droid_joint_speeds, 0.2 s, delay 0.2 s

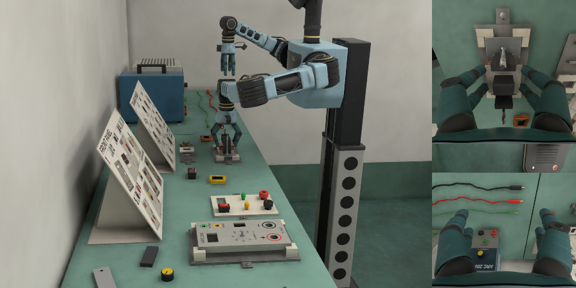R joints -64 77 89 119 97 -115 -73, 313 -456 266, 0 0 -100, 0 100 0, 112, tips 19 -66 131, 19 66 131, -19 66 131, -19 -66 131. L joints 80 21 -97 107 -102 83 86, 376 8 58, 0 0 -100, 100 -3 0, 53, tips 19 34 131, 19 -35 131, -19 -35 131, -19 35 131. Torso joints 735. Base. Camera 608 1778 635, -10 -94 -31, -99 11 1

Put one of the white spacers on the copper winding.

[0.00, 0.01, 0.00, -0.01, 0.00, 0.00, 0.00, 0.00, 0.000, 0.000, 0.000, 0.000, 0.000, 0.000, 0.000, 0.000, 0.000, 0.000, 0.000, 0.000, -0.03, -0.01, -0.02, -0.03, -0.03, -0.03, -0.01, 0.66, 0.000, 0.000, 0.000, 0.000, 0.000, 0.000, 0.000, 0.000, 0.000, 0.000, 0.000, 0.000, 0.000, 0.000, 0.000, 0.00]
